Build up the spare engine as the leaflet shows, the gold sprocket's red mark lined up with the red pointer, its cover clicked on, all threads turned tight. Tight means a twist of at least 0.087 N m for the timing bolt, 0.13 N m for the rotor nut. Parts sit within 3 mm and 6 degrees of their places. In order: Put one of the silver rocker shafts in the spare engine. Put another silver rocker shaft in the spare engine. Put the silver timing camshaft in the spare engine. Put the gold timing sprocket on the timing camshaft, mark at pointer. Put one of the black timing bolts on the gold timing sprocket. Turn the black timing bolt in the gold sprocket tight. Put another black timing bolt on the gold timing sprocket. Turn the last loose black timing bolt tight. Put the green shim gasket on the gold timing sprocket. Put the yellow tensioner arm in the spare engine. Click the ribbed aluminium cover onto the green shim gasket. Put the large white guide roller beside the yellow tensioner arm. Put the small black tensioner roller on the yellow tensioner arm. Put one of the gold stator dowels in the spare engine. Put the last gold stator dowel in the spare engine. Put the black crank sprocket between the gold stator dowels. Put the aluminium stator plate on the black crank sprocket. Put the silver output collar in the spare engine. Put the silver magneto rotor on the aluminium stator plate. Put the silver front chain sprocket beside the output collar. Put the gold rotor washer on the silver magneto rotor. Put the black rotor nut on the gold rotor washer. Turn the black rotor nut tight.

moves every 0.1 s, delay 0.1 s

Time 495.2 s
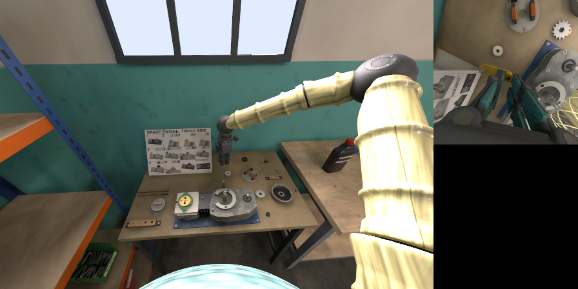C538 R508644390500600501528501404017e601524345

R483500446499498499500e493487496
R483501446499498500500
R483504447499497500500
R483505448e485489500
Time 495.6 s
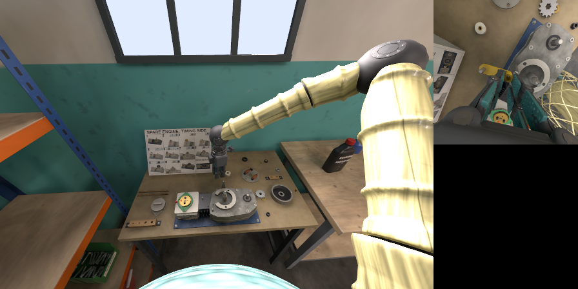C538 R501645367500600500531500405017e596517343

R484508448499498500500e482492502
R484511449500498500500e478493504
R485517451500497500500e472498507
R486524456e469503510
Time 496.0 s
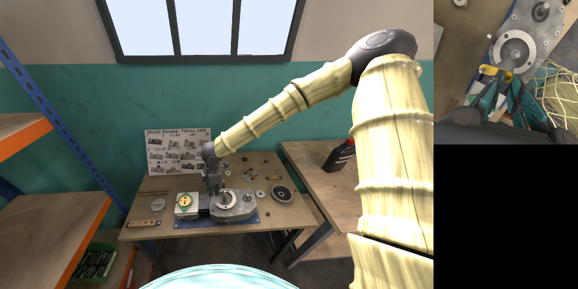C538 R494650345500600501534501406017e586514345

R490527471499498500500e473509512
R495526485e481513512
R498516495e491509508
R500505499
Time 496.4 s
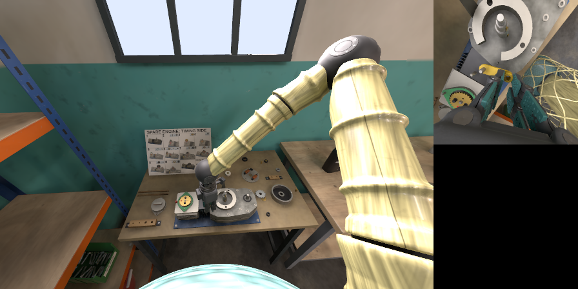C538 R492660336501600500536499407017e577518349

hold
hold
R500500500
R500502500501500501500
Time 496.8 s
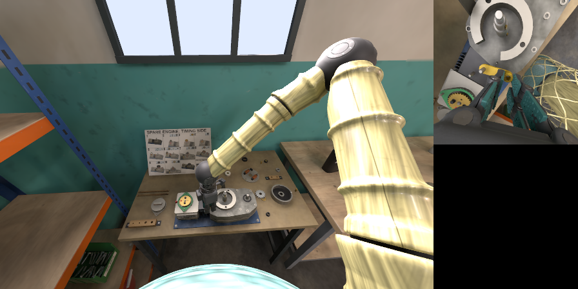C538 R492660337500600500536500407017e577519350

R499504499
R499505499
R500506499
R500506500
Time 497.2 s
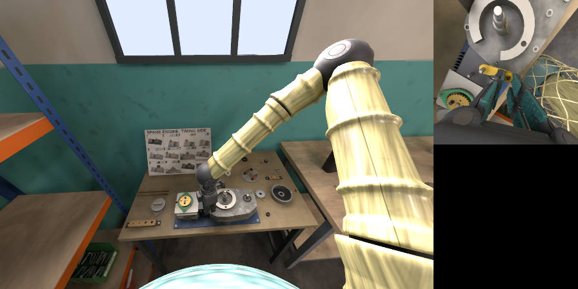C538 R492662336500600501536501407017e576519350

R499506500
R499506500
R499505500
R499505500
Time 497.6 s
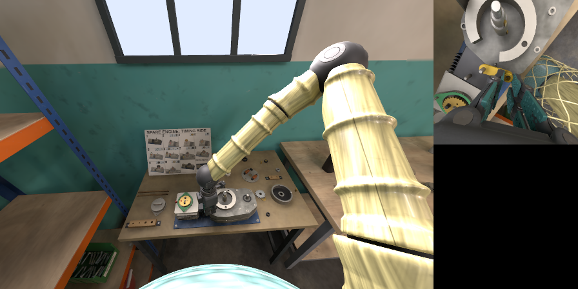C538 R492665336500600501536501407017e574521351

R499506500
R499506500
R499505500
R499504500
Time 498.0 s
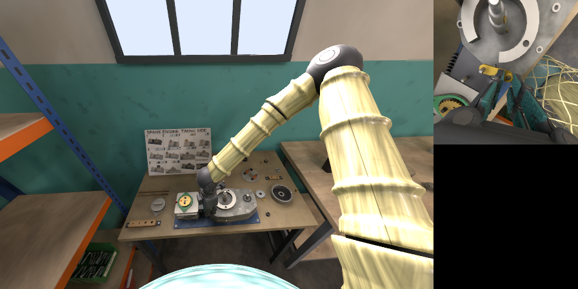C538 R492667336500600501536501407017e573522352

R500500500
R499500500
hold
hold
hold
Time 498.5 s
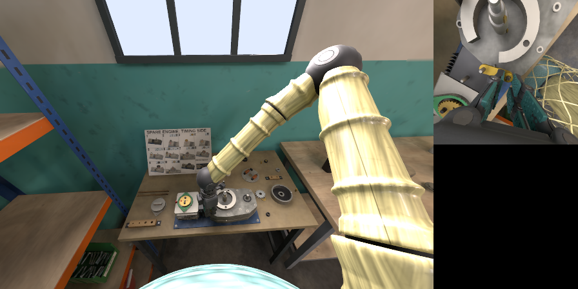C538 R492667336500600501536501407017e573522352

hold
R500500500
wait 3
R500500500500500500510
R499500500500500500508
hold
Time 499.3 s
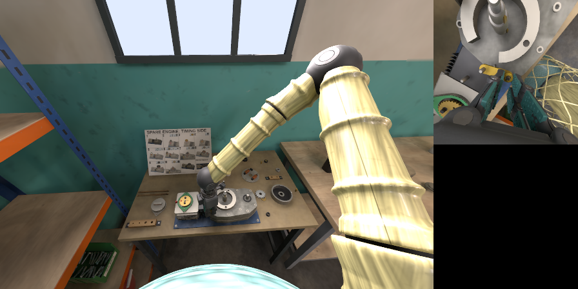C538 R492667336499600500536501407026e573522352

R499499500
hold
hold
R500498499
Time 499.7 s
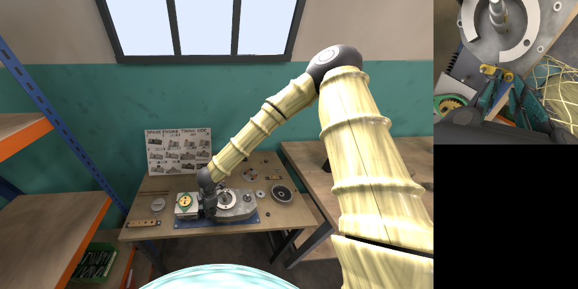C538 R491667337499600501536501407025e573522352

R500486499
R496475501500501500500
R479479505500503500500e491490496
R460490509500505500505e472502505
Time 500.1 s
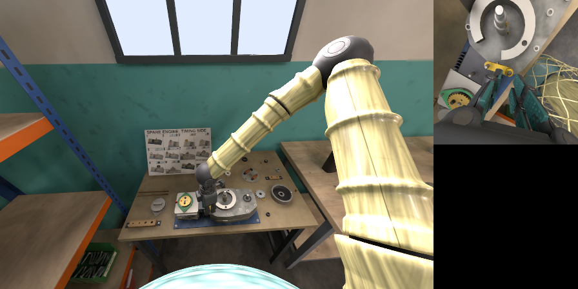C538 R488659338499600501534501406025e573517350

R448498513500506499500e460509510
R445500514500506500500
R446499513500506500500
R447499513500506500500e459512506
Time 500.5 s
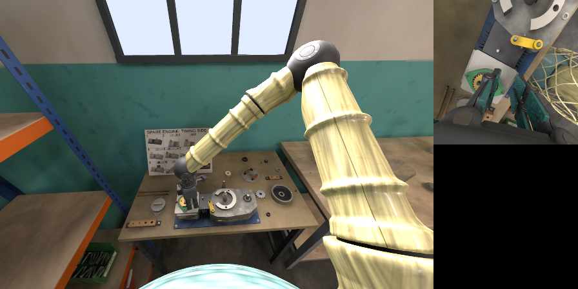C538 R465659343500600501526500403030e554521353

R446500514500506501500e461515506
R446502514500506501500e462516505
R447504514500506501500e459516503
R447507513500506501500e458520502
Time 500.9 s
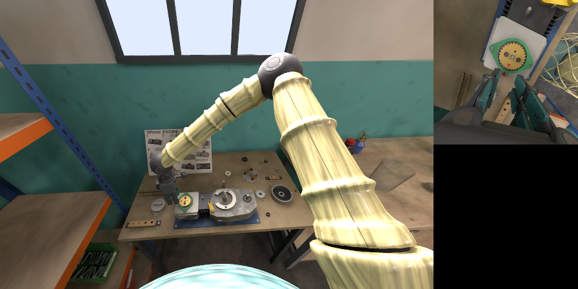C538 R442660349500600500517500401030e537528355

R448512513501506501500e457522501
R453519512501506500500e459525500
R466523509500505501500
R481524505500504501500
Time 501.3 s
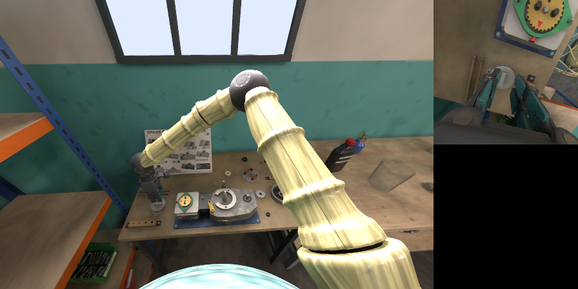C538 R422667354501600499508499400030e520539355

R494515503
R500505501
hold
hold
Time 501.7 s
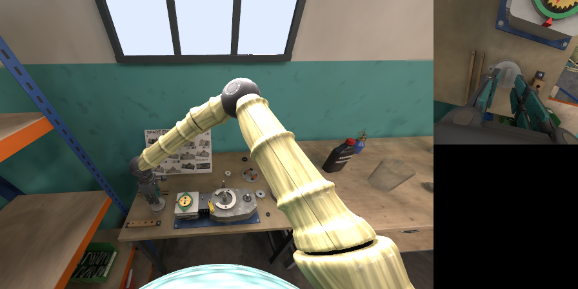C538 R420670354500600500506500400030e517541356

R500500500
hold
hold
R501500500
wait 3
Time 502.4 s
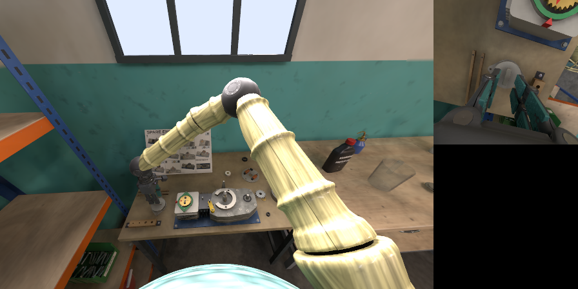C538 R421671355500600500506500400030e518541356

R500511499
R501522499e494512502
R501525499e494515503
R500519500e495512502
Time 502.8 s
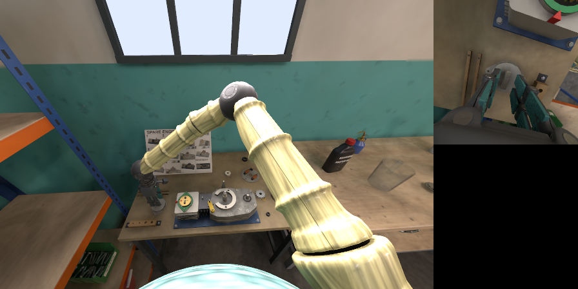C538 R421678354500600500507500400030e516546356

R500510500e497507501
Re499502500
hold
R500500499501500500470
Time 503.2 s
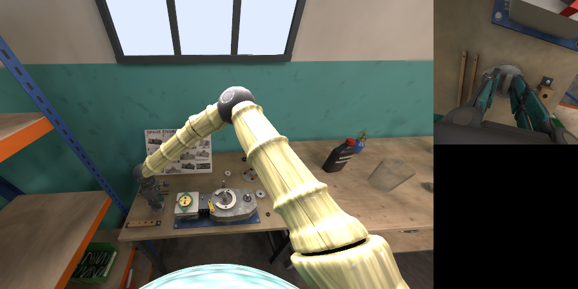C538 R421681354500600500506500400030e515547357

hold
R500499500500500500500
hold
R500500500
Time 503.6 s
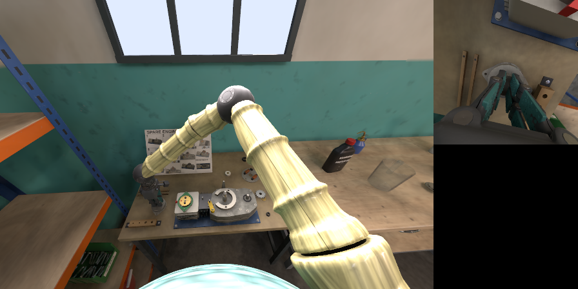C538 R421680354500600500506500400011e515547356

hold
hold
R500486500
R502470500e511481498
R506456499e519474498
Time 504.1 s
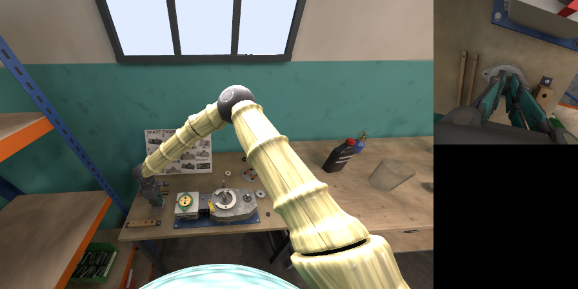C538 R421677354500600501506501400011e517543355

R513450498e525470497
R523453497
R534461496
R544474495e543474497
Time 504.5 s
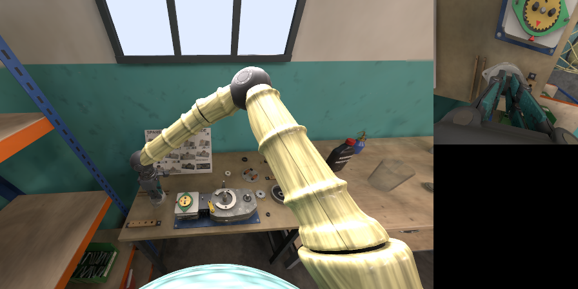C538 R429657353499600501506501400011e530528354

R552487495e545480498
R555498495e544486499
R552503494e541489498
R540510495e529496500
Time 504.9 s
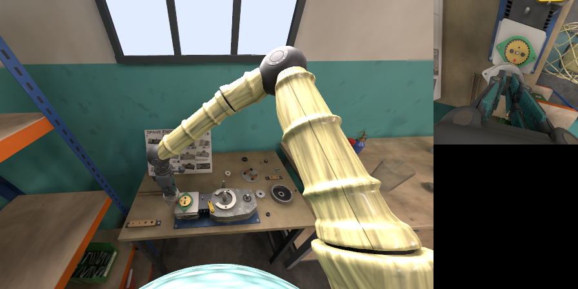C538 R450653351499600501506501400011e548521353

R526513497e515502501
R513510499e506502501
Re502502501
hold
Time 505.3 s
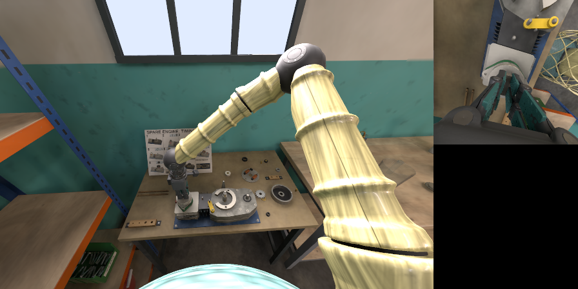C538 R460657350500600500506500400011e553522353

hold
hold
R500502500
R500504500
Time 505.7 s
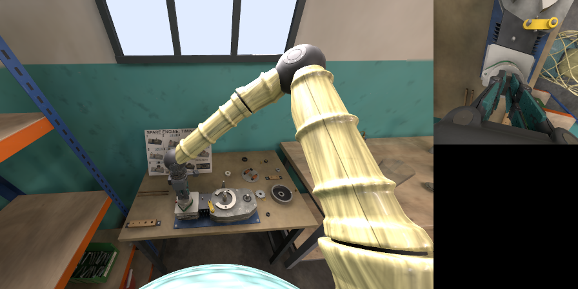C538 R460657350500600500506500400011e553522353

R499506500
R499506500
R500505500
R500505499
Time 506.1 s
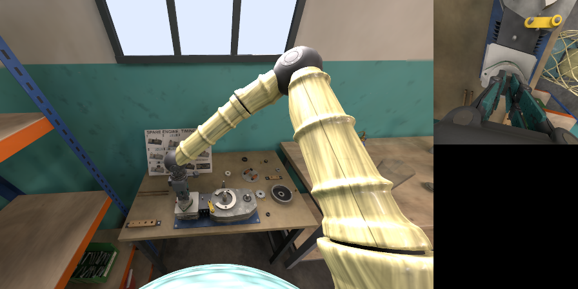C538 R460659350500600500506500400011e552523354

R500508499
R499498500
R499493500
hold
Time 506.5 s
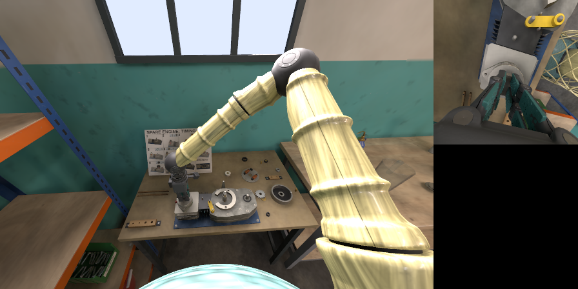C538 R460659350500600500507500400011e551523354

hold
hold
hold
hold
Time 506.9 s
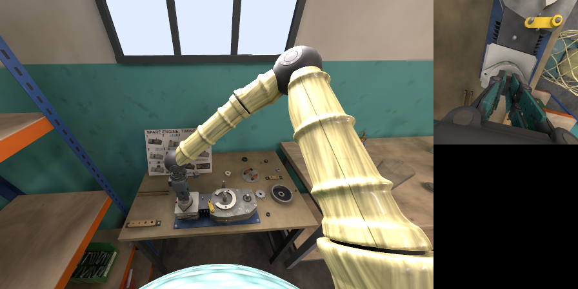C538 R460659350500600500506500400011e551523354

R500500499501500500500
R500502500
R499504500
R499505500
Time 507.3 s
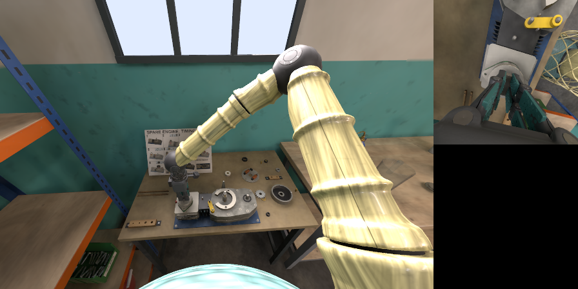C538 R460660350500600501507501400011e550523354

R499505500
R499504500
hold
hold
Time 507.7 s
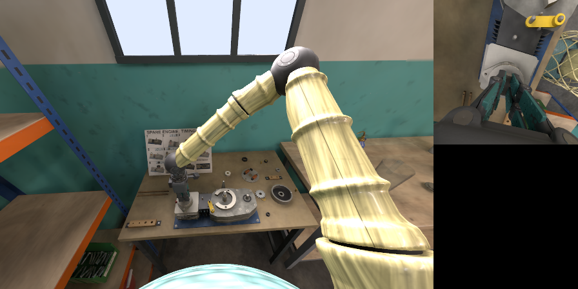C538 R460661350500600501507501400011e550523354

R499505500
R499506500
R499509500
R499511500
R499511500
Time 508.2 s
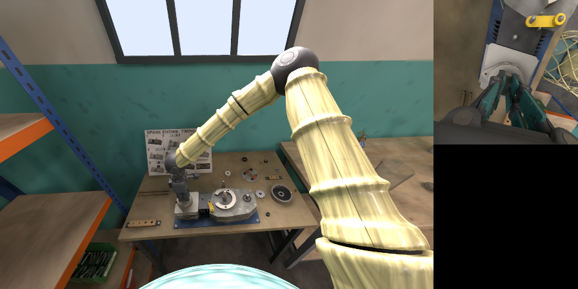C538 R460661350500600501507501400011e549523354

hold
hold
R499504500e500505502
R499499500
R499498500
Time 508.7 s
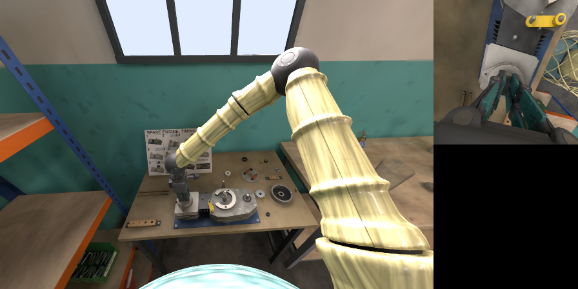C538 R460661350500600501507501400011e550523354

hold
hold
R499499500500500500510
R499500500500500500507
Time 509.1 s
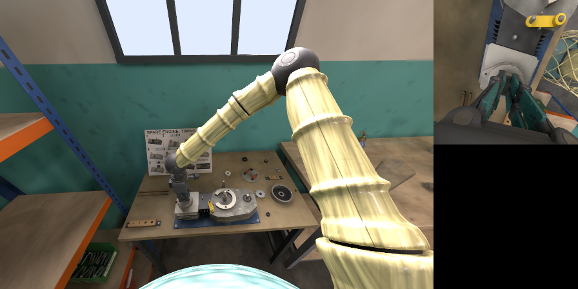C538 R460661350500600501507501400016e550523354

hold
hold
hold
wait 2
R500486500
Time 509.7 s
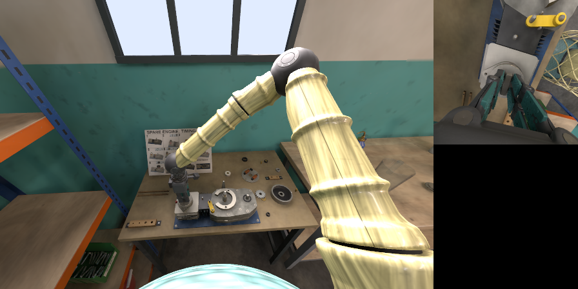C538 R460661350500600501507501400019e550523354

R502474502500501500500
R513478513500504500500e522491495
R526492526500506500535e531499499
R534505536499508500500e533506502
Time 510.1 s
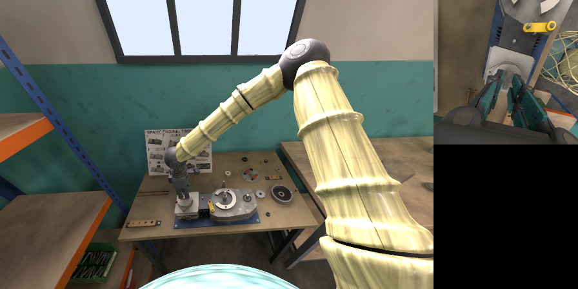C538 R464653354500600501503501400019e559519353

R535512538500509500500e531511504
R535515537500510500500e529514504
R535515537500509500500e527513503
R537516537500509499500e526513502
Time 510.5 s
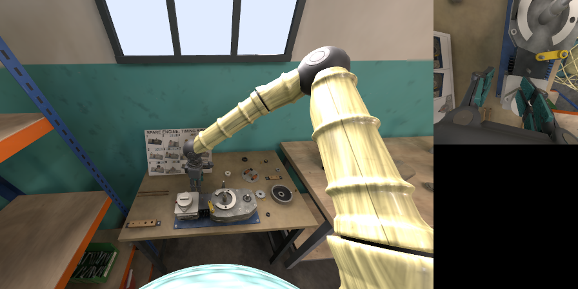C538 R479658370500600500489500401054e572525354

R537516537500509499500e524514502
R535515538501509500500e524514501
R535515538501510500500e523514501
R536515537501510500500e522515501
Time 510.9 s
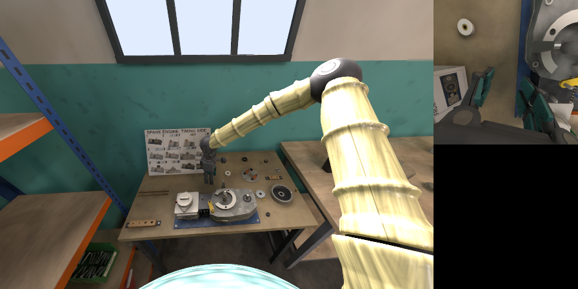C538 R495665387500600500476500403054e583532355

R536515537500509500500e520516501
R535516537500509500500e518516501
R535515536501509500500e516516501
R529512530501507499500e513514501
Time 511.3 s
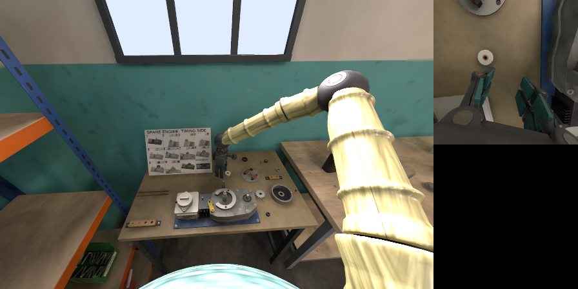C538 R510672403500600500462500407054e592539355

R521509522501505499500
R510504512501503500500
R503501503
hold
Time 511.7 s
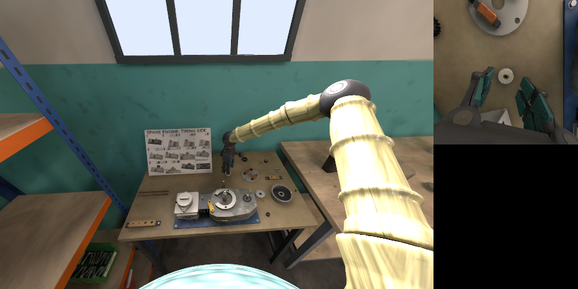C538 R518675411500600500456500410054e594542355

hold
hold
hold
R500512500
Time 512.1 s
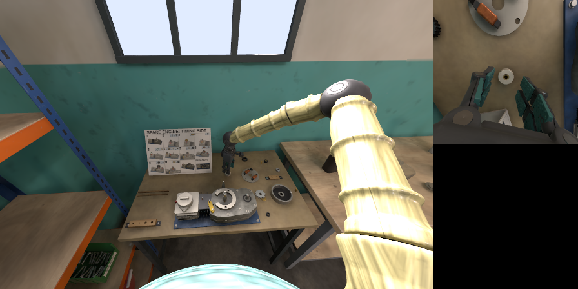C538 R518675411500600501456500410054e594542355

R500523500
R500525500
R500518501e496513505
R500510500
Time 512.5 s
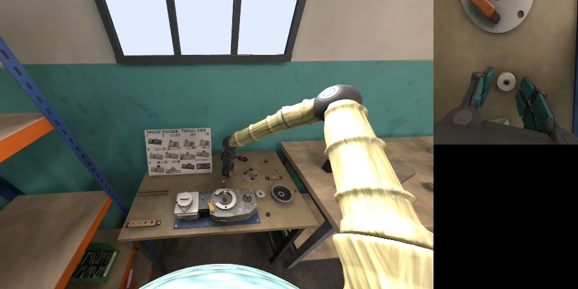C538 R518685411500600500456500410054e592548357

R500503499500500500500
hold
R499500500500500500460
R499500500500500500460
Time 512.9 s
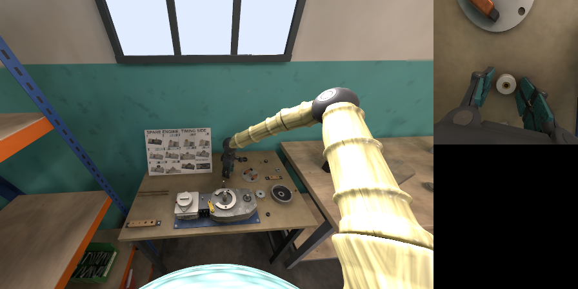C538 R518686411500600500456500410047e592548358

R500499500500500500460
R500500500500500500490
R500500500500500500490
R499500499500500500490
hold
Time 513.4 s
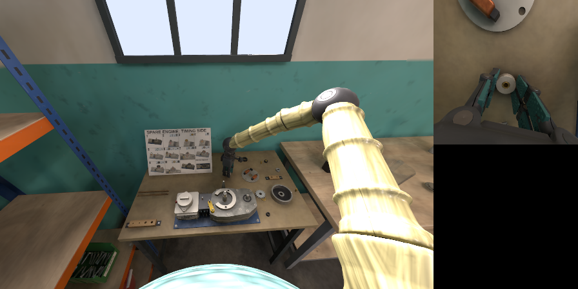C538 R518686411500600500456500410035e592548358

hold
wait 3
R500485499
R498470497
R493457491e507472489
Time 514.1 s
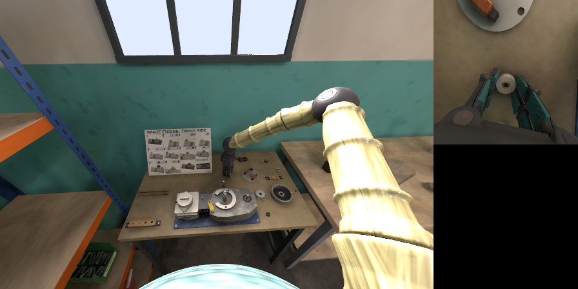C538 R518681410500600500456500410035e593544356

R488454482e506471488
R482459472e500468488
R477468464e494471490
R472478458e488475493
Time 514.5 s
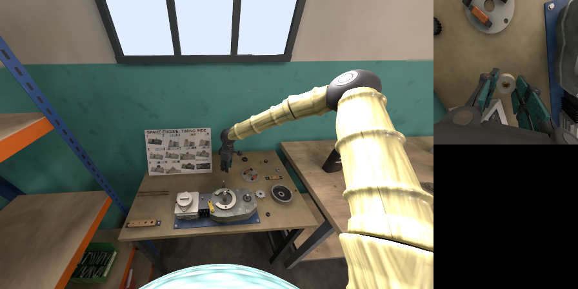C538 R512664401500600501456501410035e593530351

R470486455e484480496
R469493453e479483498
R469498453e476485499
R469500453e473486500
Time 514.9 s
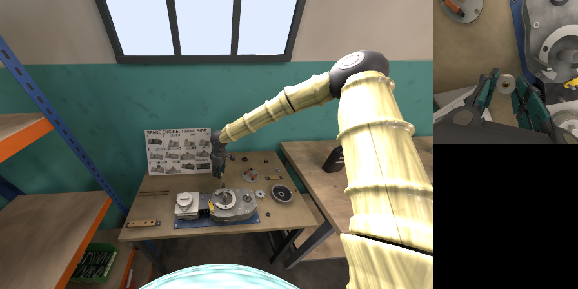C538 R499658382500600501456501410035e584522350

R469500453e471487500
R469499453e468488500
R471501454e467489499
R478505466e473495501
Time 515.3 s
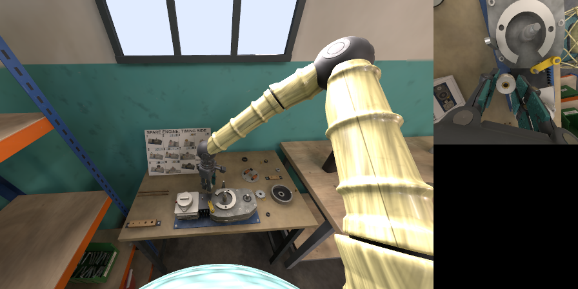C538 R486659361500600501456501410035e569516349

R486508479e482501503
R494506491
hold
hold
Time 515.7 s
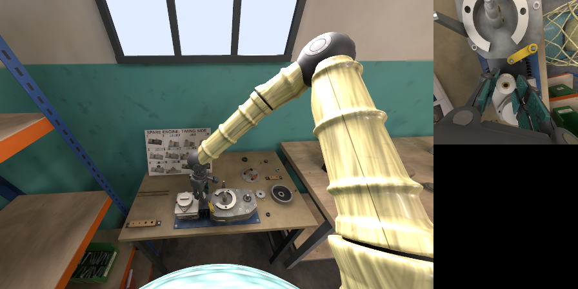C538 R481661353500600500456500410035e564516350

hold
hold
R500503500
R500505500
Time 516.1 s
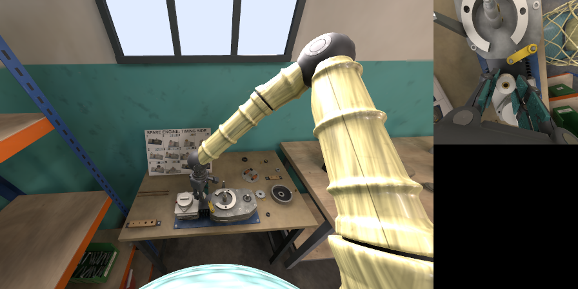C538 R481661354500600500456500410035e564517350

R500506500
R500505500
R500505500
R500506500
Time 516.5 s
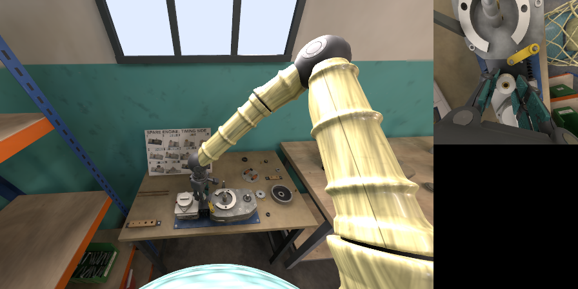C538 R481664354500600500456500410035e563518351

R499507500
R499505500
R499504500
R499505500
